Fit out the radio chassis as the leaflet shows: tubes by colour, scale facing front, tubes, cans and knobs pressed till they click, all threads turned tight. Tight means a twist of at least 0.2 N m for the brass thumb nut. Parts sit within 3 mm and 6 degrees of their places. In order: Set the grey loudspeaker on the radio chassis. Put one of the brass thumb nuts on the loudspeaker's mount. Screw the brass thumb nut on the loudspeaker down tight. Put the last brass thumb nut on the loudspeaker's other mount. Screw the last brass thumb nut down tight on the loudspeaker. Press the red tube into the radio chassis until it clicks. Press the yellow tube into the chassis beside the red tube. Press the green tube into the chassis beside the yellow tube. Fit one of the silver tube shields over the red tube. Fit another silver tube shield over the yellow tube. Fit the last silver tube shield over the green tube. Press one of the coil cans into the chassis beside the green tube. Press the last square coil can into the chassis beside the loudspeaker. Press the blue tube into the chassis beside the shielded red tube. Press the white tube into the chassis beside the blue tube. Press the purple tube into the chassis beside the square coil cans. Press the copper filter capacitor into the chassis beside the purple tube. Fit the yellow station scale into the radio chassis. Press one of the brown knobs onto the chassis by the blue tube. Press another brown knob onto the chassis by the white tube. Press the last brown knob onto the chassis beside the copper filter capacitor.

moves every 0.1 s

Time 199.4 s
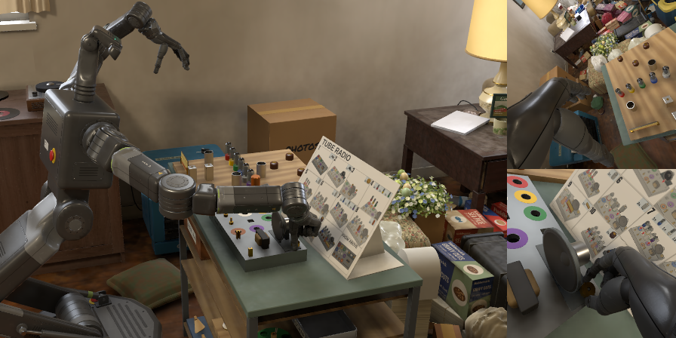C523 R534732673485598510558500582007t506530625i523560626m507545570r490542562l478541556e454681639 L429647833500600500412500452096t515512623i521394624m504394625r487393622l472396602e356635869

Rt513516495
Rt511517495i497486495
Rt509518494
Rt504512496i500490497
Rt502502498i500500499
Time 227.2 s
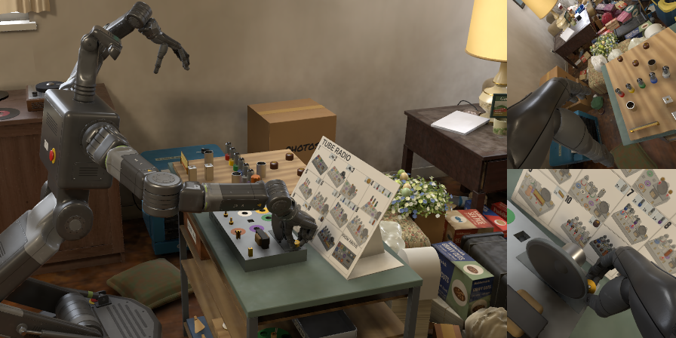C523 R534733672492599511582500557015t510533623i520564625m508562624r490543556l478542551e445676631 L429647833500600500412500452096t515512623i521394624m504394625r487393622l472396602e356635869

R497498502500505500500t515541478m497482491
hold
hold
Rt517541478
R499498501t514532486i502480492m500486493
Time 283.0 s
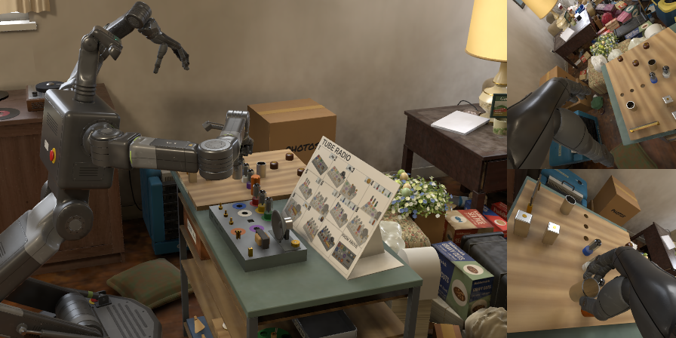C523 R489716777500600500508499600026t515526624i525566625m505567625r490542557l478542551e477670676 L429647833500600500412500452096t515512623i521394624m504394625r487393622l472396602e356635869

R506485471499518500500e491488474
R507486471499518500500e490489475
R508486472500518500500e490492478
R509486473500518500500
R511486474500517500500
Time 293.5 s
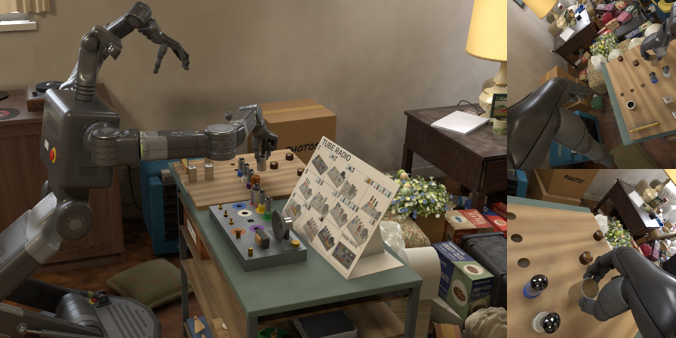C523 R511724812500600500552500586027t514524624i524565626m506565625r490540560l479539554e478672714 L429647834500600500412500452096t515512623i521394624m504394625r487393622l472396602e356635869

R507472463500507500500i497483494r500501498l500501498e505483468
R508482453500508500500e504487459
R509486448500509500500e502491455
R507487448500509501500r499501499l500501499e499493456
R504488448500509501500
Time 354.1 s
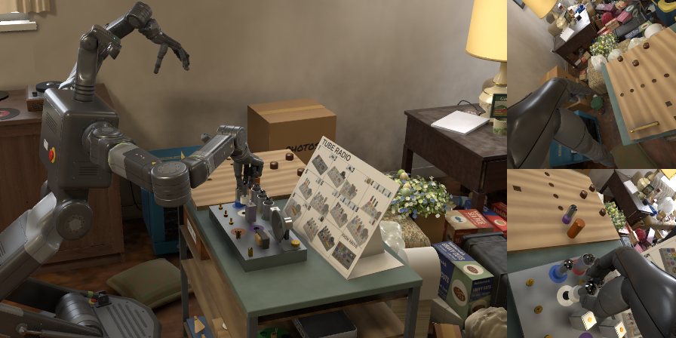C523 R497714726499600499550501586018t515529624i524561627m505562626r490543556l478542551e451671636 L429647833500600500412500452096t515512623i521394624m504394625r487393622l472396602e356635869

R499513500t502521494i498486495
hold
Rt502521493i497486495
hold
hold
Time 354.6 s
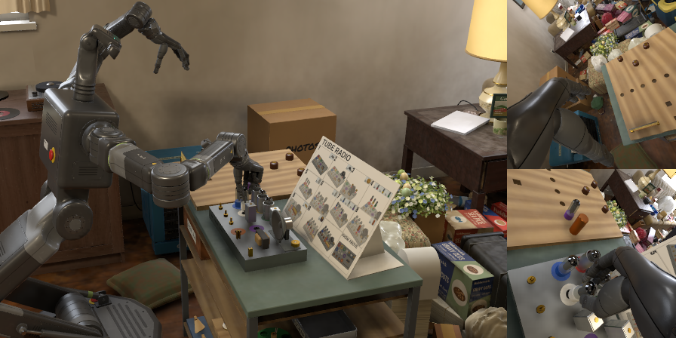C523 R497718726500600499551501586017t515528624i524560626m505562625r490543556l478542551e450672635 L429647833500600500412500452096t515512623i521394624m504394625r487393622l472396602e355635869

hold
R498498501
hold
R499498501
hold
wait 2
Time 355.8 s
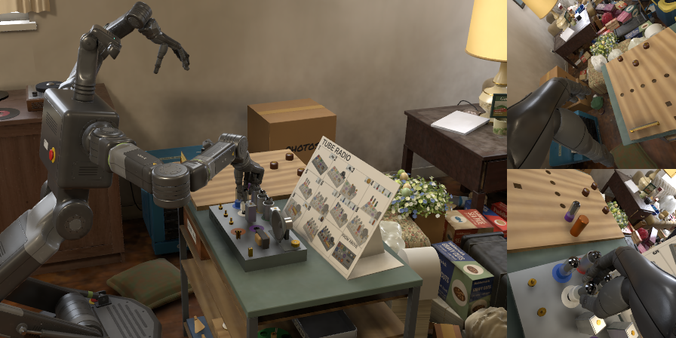C523 R497718727497600502551500586017t515528624i524560626m505562625r490543556l478542551e451672636 L429647833500600500412500452096t515512623i521394624m504394625r487393622l472396602e355635869

R499504500
R499504500
R499504500
R499505500
R499505500
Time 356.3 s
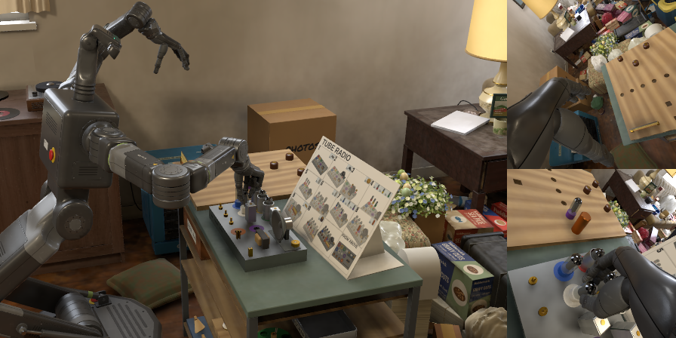C523 R497721727497600502551500586017t515528624i524560626m505562625r490543556l478542551e451672636 L429647833500600500412500452096t515512623i521394624m504394625r487393622l472396602e355635869

R499504500
R499504500
R499505500t503522493i497486495
R499507500500500500500t503525491i497485494m500490495
R499510500t504528490i497483494m500489495
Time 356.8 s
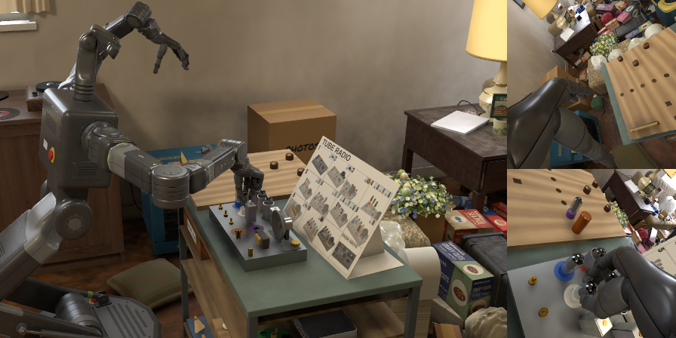C523 R497723727498600503551499586017t515528624i524560626m505561625r490543556l478542551e451673636 L429647833500600500412500452096t515512623i521394624m504394625r487393622l472396602e356635869

R499511499t504529489i497483493m500488495
R499511499m500489495
Rt503529489i496485494m500489495
R501500500500500500500
R500500500
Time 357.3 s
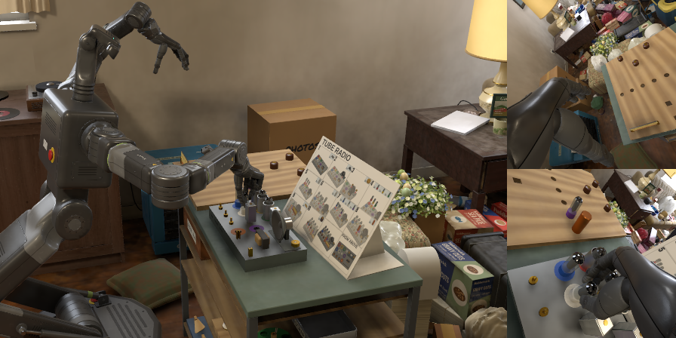C523 R497723727498600503551499586017t514528624i524559626m505560624r490543556l478542551e450673635 L429647833500600500412500452096t515512623i521394624m504394625r487393622l472396602e356635869

R500501500500500500500
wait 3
R499501500t503528490
R499501500499500501500t501514497i499493498m500495498
R499502500t500499500i500501500m500499500
R499502500500500500500m500501500
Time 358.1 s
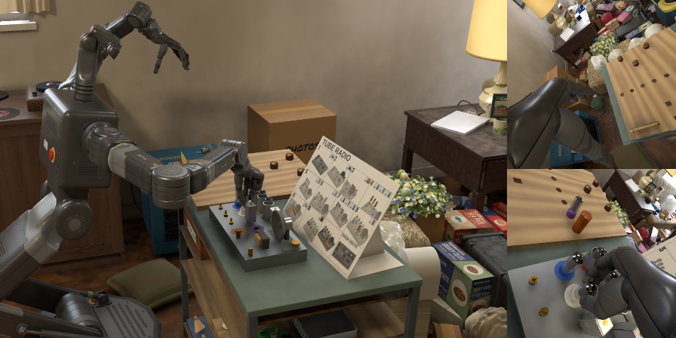C523 R497723727497600502551500586019t514527625i524559626m505561624r490543556l478542551e451673636 L429647833500600500412500452096t515512623i521394624m504394625r487393622l472396602e355635869

R499500500t500499500i499502500m500502500
R499491500t500499500i500502500m500502500
R499480502t500498500i500503500m500503500
R499473511t501493499i500512499m500509500r500500503l500500502
R500472524t501494500i500510500m501508501r500500504l501498505
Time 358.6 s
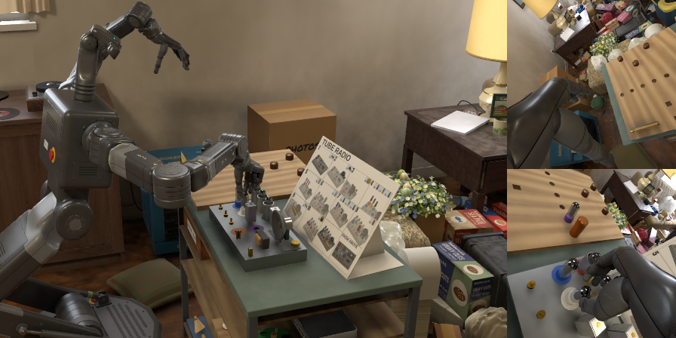C523 R497717729497600503551499586028t514522624i524566626m505566624r490543557l478542551e452672637 L429647833500600500412500452096t515512623i521394624m504394625r487393622l472396602e356635869

R502482539499500500500t501498500i500507500r500499504l501496505
R503494549r500497504l501498505
R502500552499500499500t500502500m500501500r500497504l500500503e532501541
R502500553r500498503l500500503
R502500552r500500502
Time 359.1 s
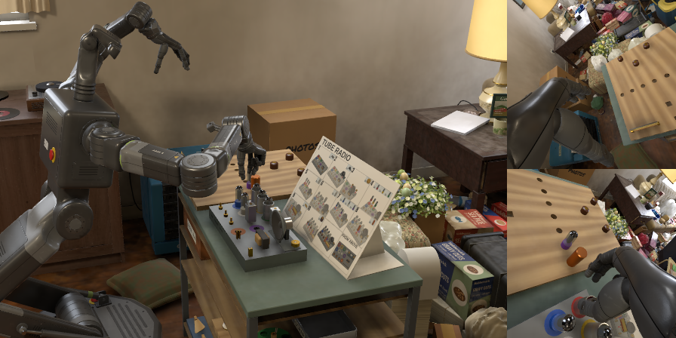C523 R499713754498600501551500586037t515521624i524572626m506572625r490540564l478539558e468673657 L429647833500600500412500452096t515512623i521394624m504394625r487393622l472396602e355635869

R502501552499500499500r500500502
R502501553
R502501552e516499549
R502504549e511499546
R502507543500500499500
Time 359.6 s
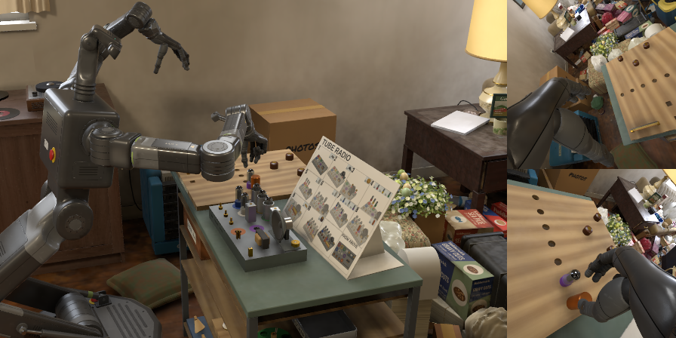C523 R500714782498600499551501586036t515521624i524572626m506572625r490540566l479539559e478673683 L429647833500600500412500452096t515512623i521394624m504394625r487393622l472396602e355635869

R500513526 L499499499
R499517510
R500511500
R500503498501500499500
hold
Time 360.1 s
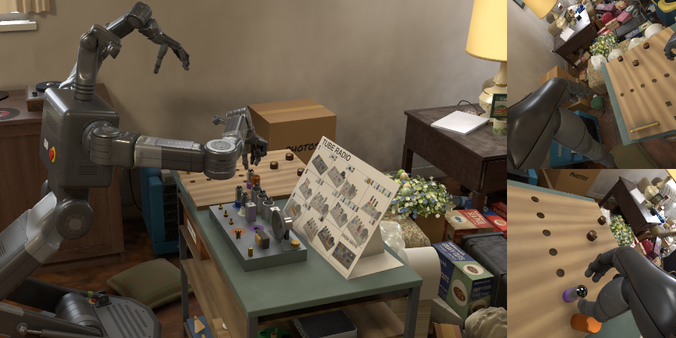C523 R501720789499600499551501586036t515521624i524573626m506572625r490540566l479539559e479676690 L429647833500600500412500452096t515512623i521394624m504394625r487393622l472396602e355635869

hold
R499499500
hold
R499504499
R499511499
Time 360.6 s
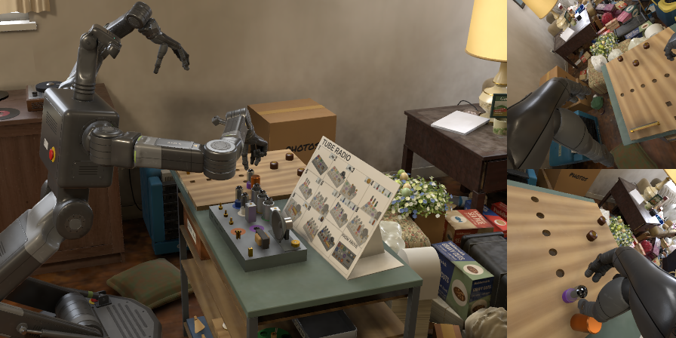C523 R501721789499600500550501586036t515521624i524573626m506572625r490540566l479539559e479676690 L429647834500600500412500452096t515512623i521394624m504394625r487393622l472396602e355635869

R499517499t500505500i500493499m500495500
R500518500
R500514500t500505500i500494500m500495500
R499505499t500504500i500496500m500495500
Rt500504500i500496500m500495500
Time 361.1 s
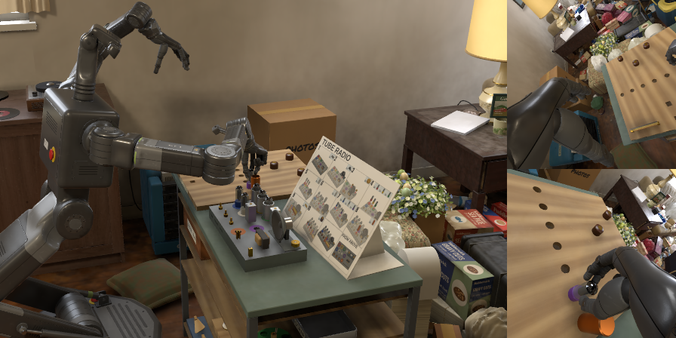C523 R501729789499600500550501586025t515526624i524566625m506567625r490540566l479539559e478680690 L429647833500600500412500452096t515512623i521394624m504394625r487393622l472396602e355635869

Rt500504500i500495500m500495500
Rt500499500i500495500m500500499
Rt500506498i499498499m500497498
Rt501518495i498494498m500492497r500501498l500501498
Rt502522493i498493497m500491497r500500497l501500497
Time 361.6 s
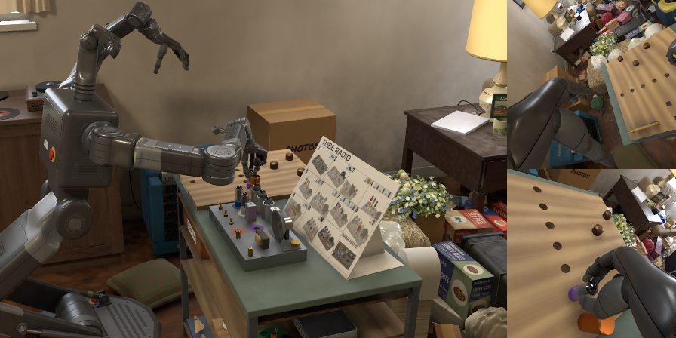C523 R501729789499600500551501586019t515528624i524562625m506563625r490540565l478539559e478680690 L429647833500600500412500452096t515512623i521394624m504394625r487393622l472396602e355635869

Rt502520494i499491497m500491497r500500497l501501497
Rm500490496r500500497l501501498
Ri498490497r500500497l501500498
Rr500500497l500500498
R500499499
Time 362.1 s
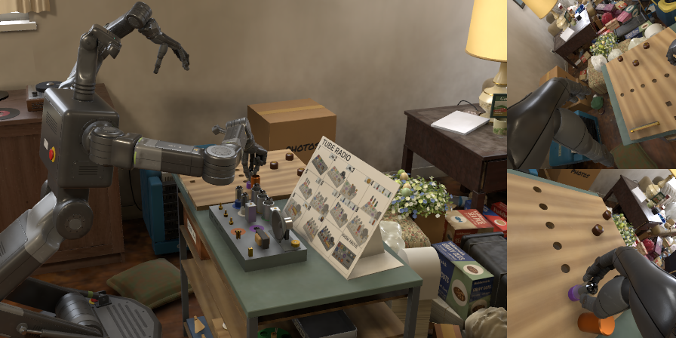C523 R501729789499600500551501586018t515529624i524562625m507563625r490540560l479540555e478680690 L429647833500600500412500452096t515512623i521394624m504394625r487393622l472396602e355635869

Rt501520494m499489496r500501497l500500498
hold
Rt501519494m499490496l500501498
R499497499
R499489499r499501499
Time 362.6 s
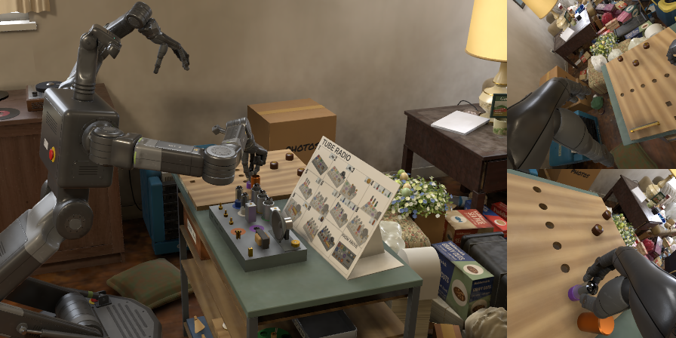C523 R501728789499600500551501586018t515529624i523562625m506563625r490541557l478541552e478680690 L429647833500600500412500452096t515512623i521394624m504394625r487393622l472396602e355635869

R498479502
R494472513r500501499l500501499e503485513
R488469521
R486471508
R487473487r499501499
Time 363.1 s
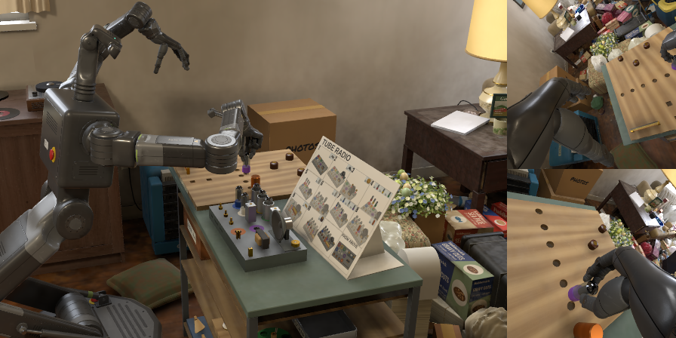C523 R496714793499600499550501586018t515529624i523562625m506563625r490542556l478542551e479674694 L429647834500600500412500452096t515512623i521394624m504394625r487393622l472396602e355635869

R491474467
R495475455t501521493
R498478449500500500500t501523492i498489496m500488495r500501500
R499480449t502526490i498487495m500487494e488491454
R500482448t502527490m500486494
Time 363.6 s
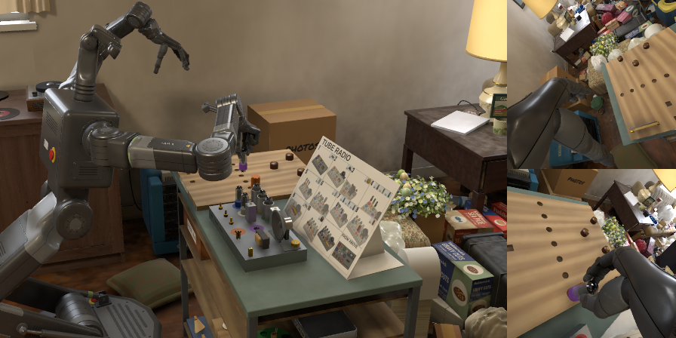C523 R494702769500600500551500586018t515530624i523562625m506563625r490543556l478542551e476669673 L429647833500600500412500452096t515512623i521394624m504394625r487393622l472396602e355635869

R501484448
R503487447
R504489447
R506493446
R507495446
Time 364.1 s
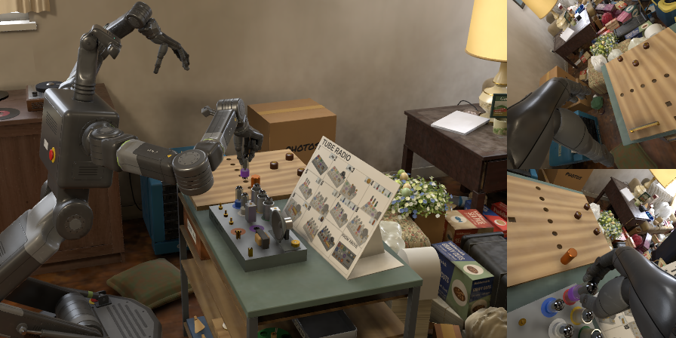C523 R497697740500600500551500586018t515529624i524561625m507563625r490543556l478542551e463669649 L429647833500600500412500452096t515512623i521394624m504394625r487393622l472396602e355635869

R508499447
R509502448
R510504449
R511506449
R512511449
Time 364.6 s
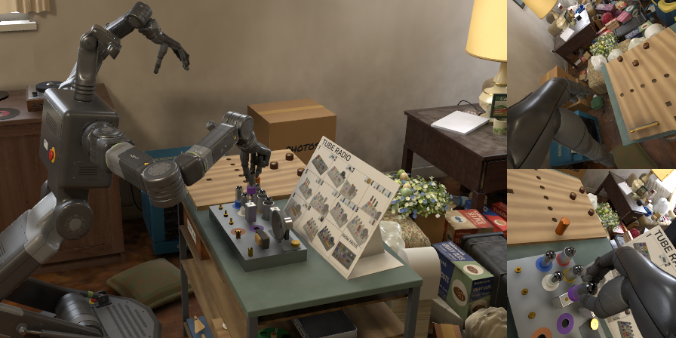C523 R502699715500600500551500586018t515529624i524561625m507563625r490543556l478542551e447669633 L429647833500600500412500452096t515512623i521394624m504394625r487393622l472396602e355635869

R512516453
R508527468
R504538484
R501535495
R499524499
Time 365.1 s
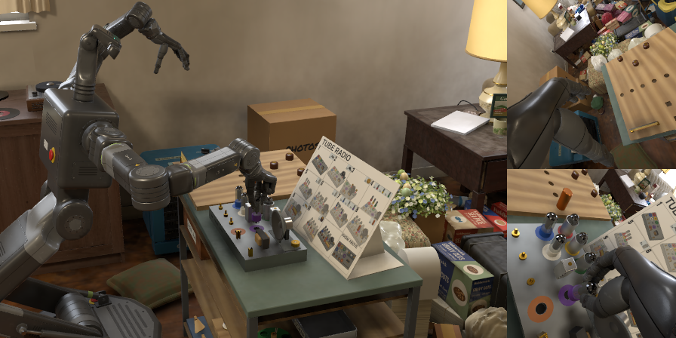C523 R506716700499600500551500586018t515529624i524561625m507563625r490543556l478542551e438669627 L429647833500600500412500452096t515512623i521394624m504394625r487393622l472396602e356635869

R498511501
hold
R499499500
hold
hold
R499499501500500499500
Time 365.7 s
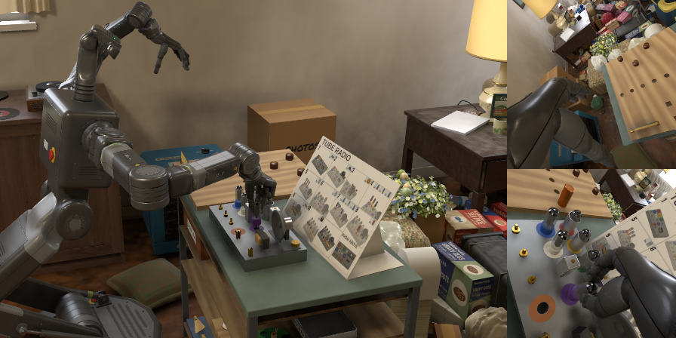C523 R506718700500600500551500586018t515529624i524561625m507563625r490543556l478542551e438669627 L429647833500600500412500452096t515512623i521394624m504394625r487393622l472396602e356635869

R499499502500500498500
R498501502
R498503501
R499504500
R499504500
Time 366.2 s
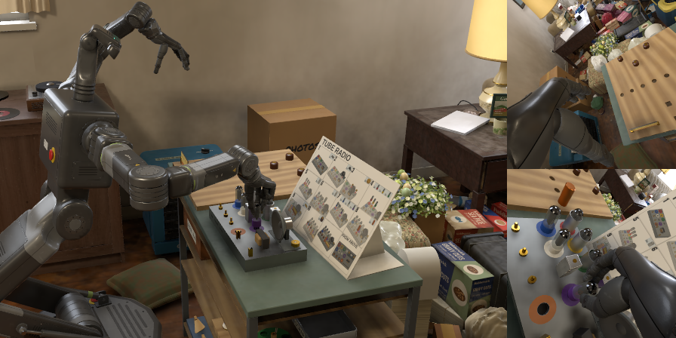C523 R506720701501600500551500586018t515529624i524561625m507563625r490543556l478542551e438669627 L429647833500600500412500452096t515512623i521394624m504394625r487393622l472396602e356635869

R499504500
R499504500
R499504500
R499503501
R499504501
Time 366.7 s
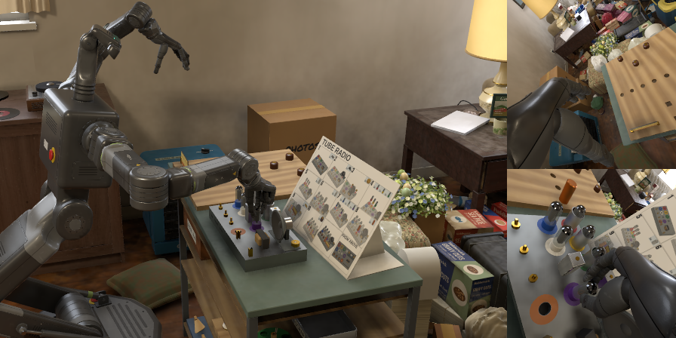C523 R506723701501600500551499586018t515529624i524561625m507563625r490543556l478542551e438669627 L429647833500600500412500452096t515512623i521394624m504394625r487393622l472396602e356635869

R499504500
R499506500
R499508500
R499510499
R499512499
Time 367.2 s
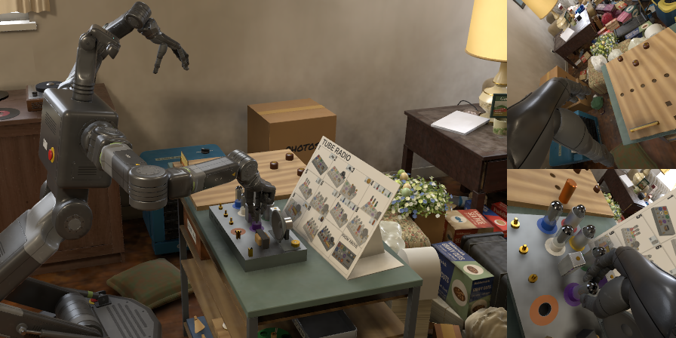C523 R506723701502600500551498586017t515529624i524561625m507563625r490543556l478542551e438669627 L429647833500600500412500452096t515512623i521394624m504394625r487393622l472396602e356635869

hold
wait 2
R499511499t501515496i499494498m499493498
R499512499t500501500i500500501m500500501
Rt500499500i500501500m500501500
R499504499t500498500i500501500m501501500
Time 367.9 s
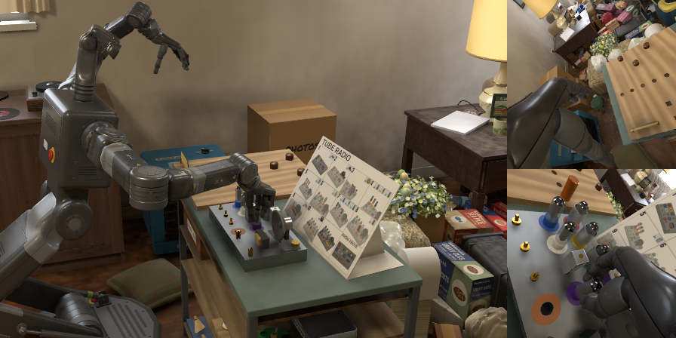C523 R506726701501600500551499586021t515528624i524563626m506564626r490543556l478542551e438670627 L429647833500600500412500452096t515512623i521394624m504394625r487393622l472396602e356635869

R499491500t500498500i500502499m500501499
R499479501t500501500i500499500m500499500
R499466505t500496500i499505500m500505500r500499501l500499501
R498461512500501500500t500491500i500511500m500510500r500499502l500500503
R498473529500502500500r500498506l500499504
